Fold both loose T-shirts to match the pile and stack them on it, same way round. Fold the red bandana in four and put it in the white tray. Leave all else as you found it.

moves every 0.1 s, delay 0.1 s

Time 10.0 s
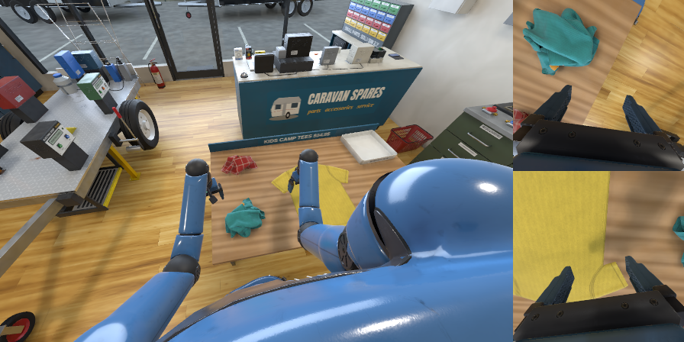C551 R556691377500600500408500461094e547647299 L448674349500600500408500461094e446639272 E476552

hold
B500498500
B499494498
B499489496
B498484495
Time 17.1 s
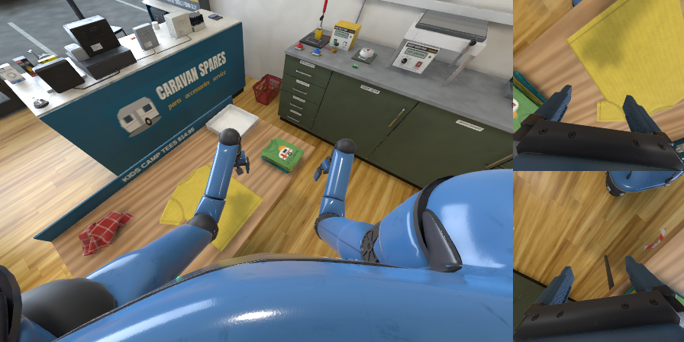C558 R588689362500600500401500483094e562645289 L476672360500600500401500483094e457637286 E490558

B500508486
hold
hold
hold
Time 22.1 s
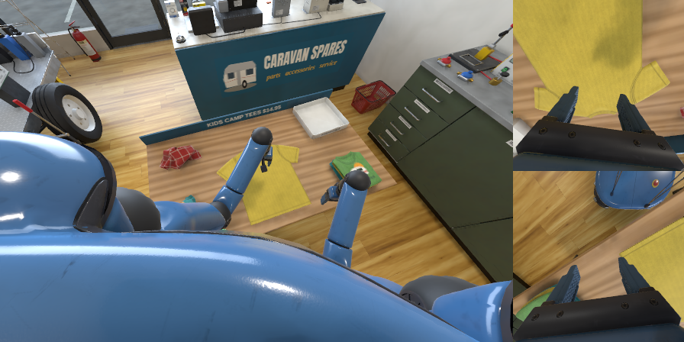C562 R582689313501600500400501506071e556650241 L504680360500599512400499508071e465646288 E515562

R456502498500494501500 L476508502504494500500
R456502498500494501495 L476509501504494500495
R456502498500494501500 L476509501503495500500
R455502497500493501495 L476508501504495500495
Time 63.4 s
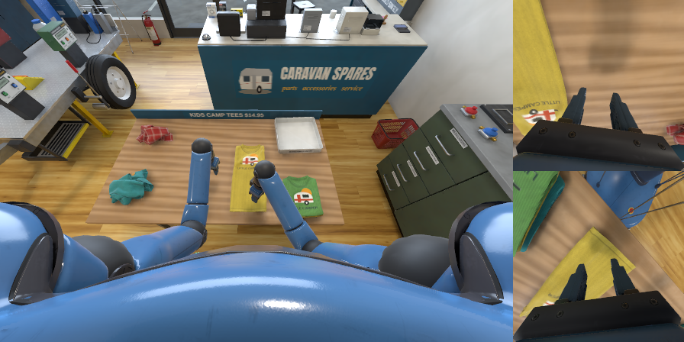C560 R502689329491600497441493420044e545649263 L443689364492599512405489528045e446646278 E500560

R509502518501495498500 L514502504496516498500
R509502518502495497500 L513502504497515498500
R509502518502495497507 L513502503497515499507
R508503517501495498500 L512503503497515499500
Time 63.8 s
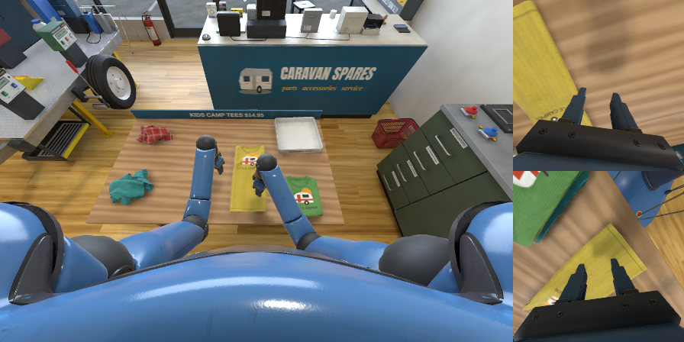C560 R506690337495600498447496415044e543648268 L449690365497600508414493550045e447645282 E500560

R507503517501495498500 L512503504497515499500
R506503516501495498500 L512503503496516499500
R506503516501495498500 L511503503496516499500
R506505517501494498500 L512504504498515499500
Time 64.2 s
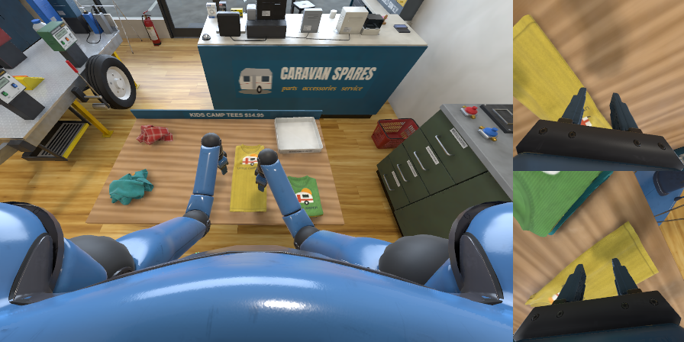C560 R509691345498600499454499411051e542647273 L455691367499600503428498570045e448643286 E500560

R505506520501493499500 L513505504499515499500
R504507520500491500500 L514507504499516500500
R502507520500490500500 L513508504500516500500
R501508519501490500500 L512509504500516500500
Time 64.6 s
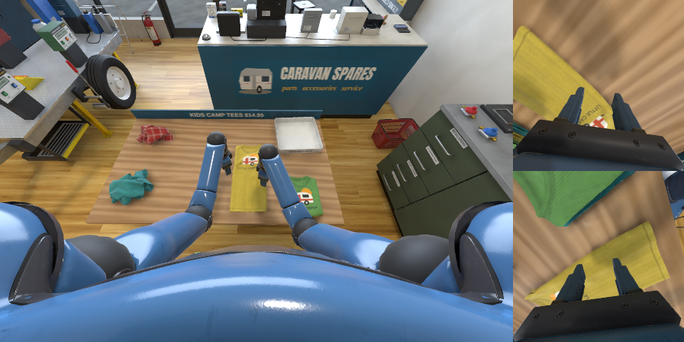C560 R512694353500600500464500407051e541645279 L460694369500600500447500585052e450641290 E500560

R500509518501490500500 L511509503500516500500
R498509517500490500500 L511509502500516500500
R497509517500490500500 L510510502501515500500
R497510516500490500500 L509510502501515500500
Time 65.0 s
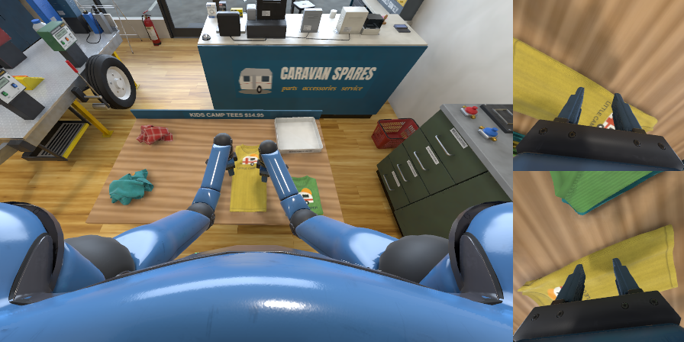C560 R511698361500600500479500402051e539641286 L465698370500600499469500595052e452640291 E500560

R497510515501491500500 L509510502500515500500
R496509513501492500500 L508509502500514500500
R497507510500493500500 L506507501500512500500
R497505507500495500500 L504505500500508499500
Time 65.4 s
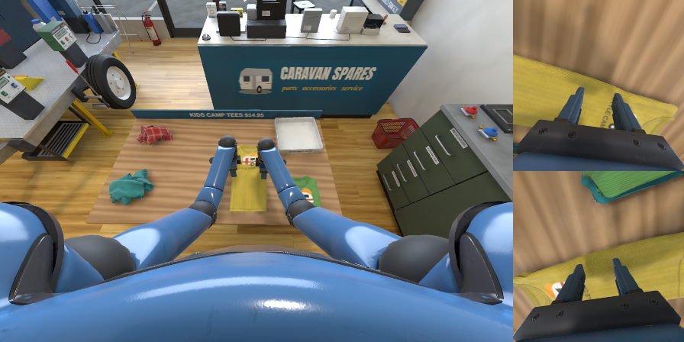C560 R510703368500600500493500400051e537638293 L469703371500600500492500600052e454639293 E500560

R498504505501497500500 L503504500500505499500
R499502502501498500500 L502502500500503500500
hold
hold
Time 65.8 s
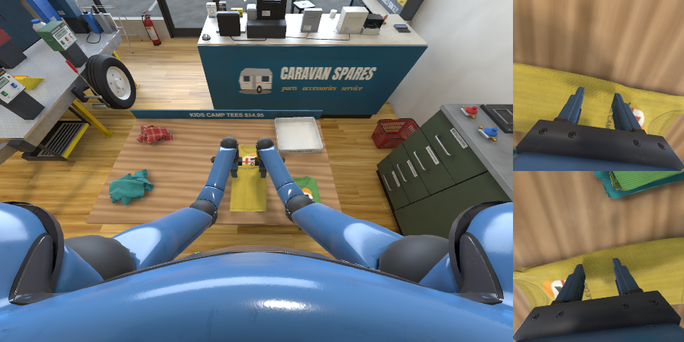C560 R509705370500600500499500400051e536636295 L471705371500600500501500600052e454639293 E500560

R500500500
hold
R500500500 L499501500
R500504500 L499504500
R500508500 L500508499
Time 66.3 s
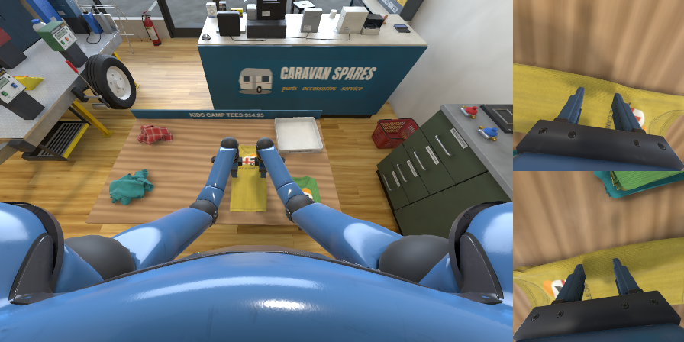C560 R509705370500600500499500400051e536636296 L471705371500600500501500600052e454639293 E500560

R500513500 L500513499
R501516500 L499517500
R501514500499500501500 L499515500
R500510501 L499510500
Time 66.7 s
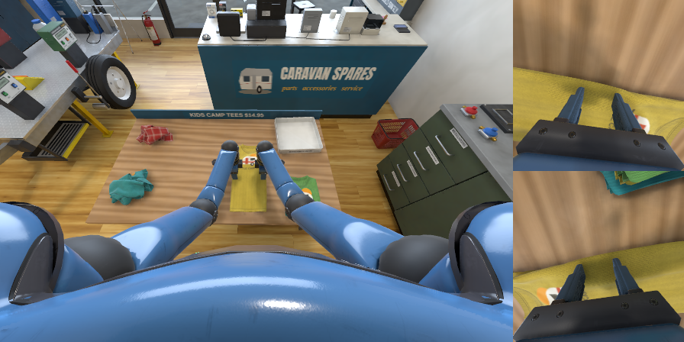C560 R509711370500600500499500400051e536635297 L470711371500600500501500600052e454639294 E500560

R500505500 L500505500
hold
hold
hold
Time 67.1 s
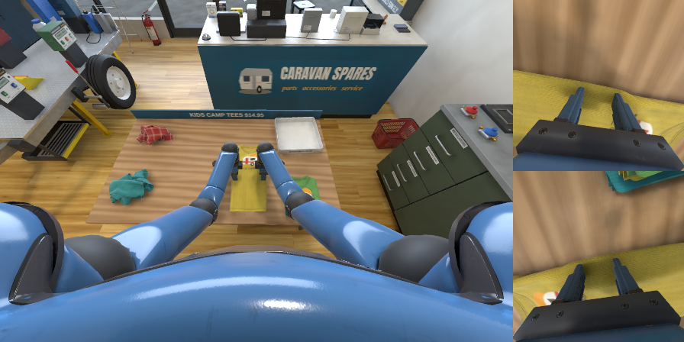C560 R509713371500600499499499400051e536634298 L470713371500600500501500600052e454638294 E500560

hold
R500502500 L499501500
R500504500 L499503500
R500504500 L500503500
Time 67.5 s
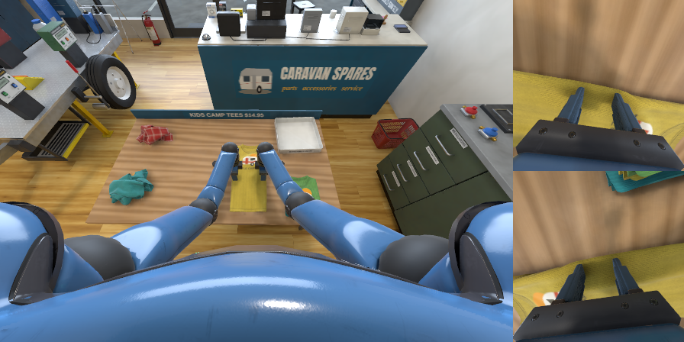C560 R510714370500600499499499400051e535634298 L470714371500600500501500600052e454638294 E500560

R500503500 L501503500
R500503500 L500503500
R500504500 L500503500
hold
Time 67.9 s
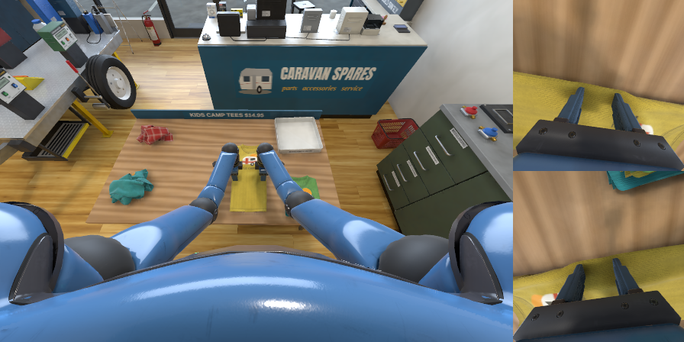C560 R509715371499600500499500400051e535634299 L470715371500600500501500600052e454638295 E500560

L500503500
R500504500
L500504500
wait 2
R500504500500500500492 L500504500500500500492
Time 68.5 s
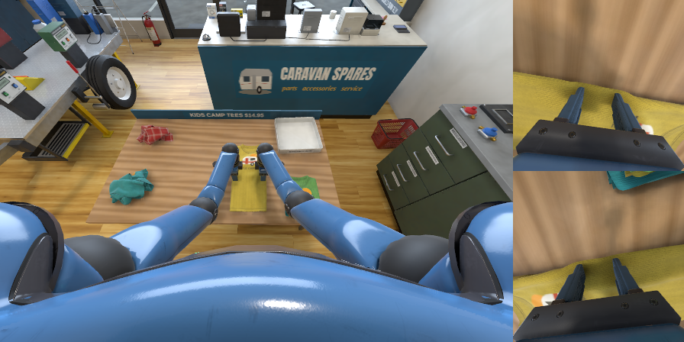C560 R509715371499600500499500400051e535634300 L470715372500600500501500600052e454638296 E500560

hold
hold
hold
R500504500500500499504
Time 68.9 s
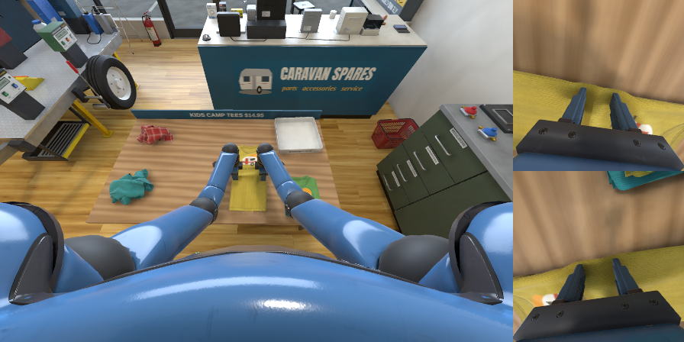C560 R509715371499600500499500400045e535634299 L470715372500600501501499600044e454638296 E500560

hold
R500504499499500500494 L500504499500500500493
hold
R500505500500500500493
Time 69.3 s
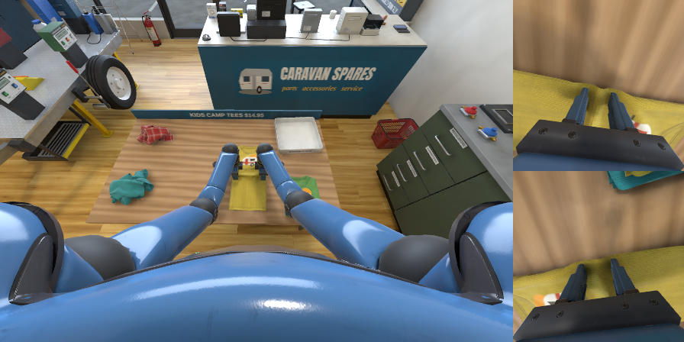C560 R509715371500600500499500400045e535634299 L470715372500600501501499600038e454638295 E500560

R500504499
hold
hold
R501504499499500500493 L499504500499500500493
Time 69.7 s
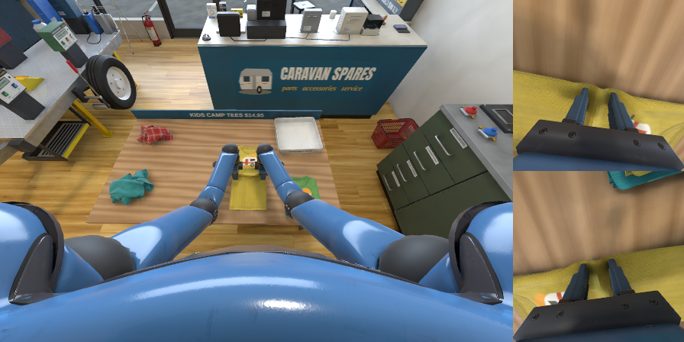C560 R509715371500600501499501400038e535634299 L470715372500600501501499600038e454638295 E500560

hold
hold
R501505500 L500504499
R501505500500500499493 L500504499500500500493
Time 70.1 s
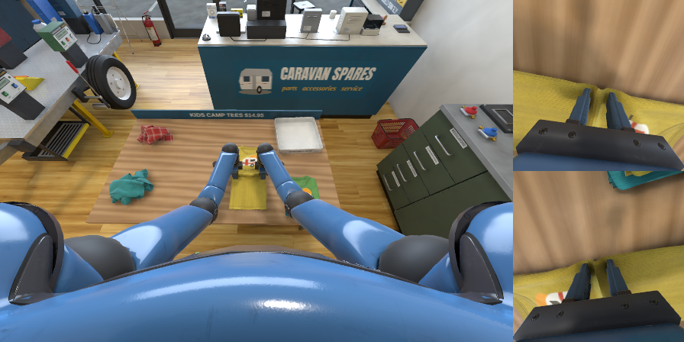C560 R509715371499600500499500400031e535634299 L470715372500600500501500600031e454638296 E500560

R501504499
hold
R500504499499500500500
R500504499499500500493 L499505499499500500493
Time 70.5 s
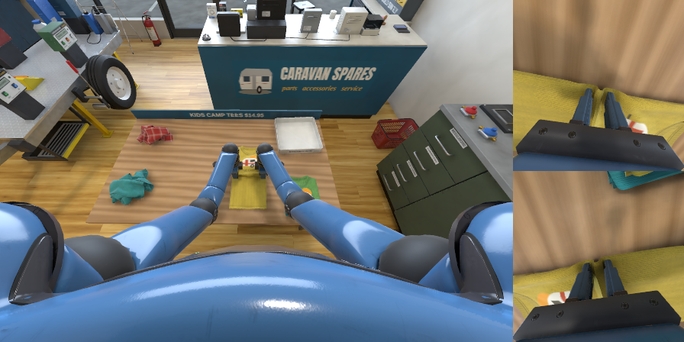C560 R509715371500600501499501400025e535634299 L470715372500600501501499600025e454638295 E500560

hold
L500504499
hold
R501504500499500500492 L499504499500500500492
hold
